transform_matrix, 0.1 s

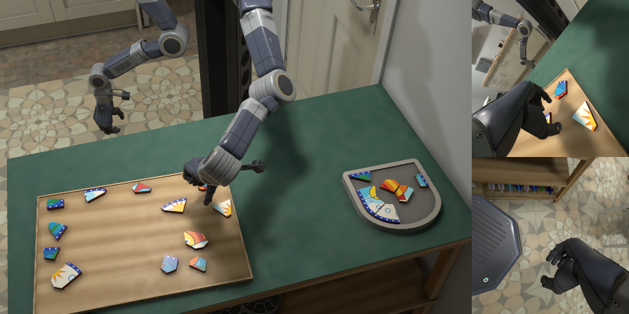R 171 -294 545, -56 0 -83, 83 0 -56, 32, tips 15 23 124, 21 70 125, 4 70 125, -12 70 122, -28 73 109. L 531 306 882, 14 -13 -98, 72 69 1, 30, tips 15 -16 125, 15 -78 125, 7 -44 74, -10 -40 67, -21 -39 60. Base. Camera 1272 820 1984, -59 -33 -74, -48 88 -2
right matrix: 0.002 0.826 -0.563 0.171 1.000 -0.004 -0.002 -0.294 -0.003 -0.563 -0.826 0.545; gripper: 0.032; thumb: 0.015 0.023 0.124; index: 0.021 0.070 0.125; middle: 0.004 0.070 0.125; ring: -0.012 0.070 0.122; little: -0.028 0.073 0.109
left matrix: -0.675 0.724 0.140 0.531 0.712 0.689 -0.135 0.306 -0.194 0.009 -0.981 0.882; gripper: 0.030; thumb: 0.015 -0.016 0.125; index: 0.015 -0.078 0.125; middle: 0.007 -0.044 0.074; ring: -0.010 -0.040 0.067; little: -0.021 -0.039 0.060
base: 0.000 0.000 0.000

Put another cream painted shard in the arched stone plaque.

right matrix: 0.002 0.826 -0.563 0.171 1.000 -0.004 -0.002 -0.294 -0.004 -0.563 -0.826 0.544; gripper: 0.031; little: -0.028 0.072 0.109
left matrix: -0.605 0.787 0.122 0.526 0.771 0.617 -0.160 0.306 -0.201 -0.003 -0.980 0.879; thumb: 0.014 -0.016 0.124; ring: -0.010 -0.040 0.066; little: -0.021 -0.038 0.060
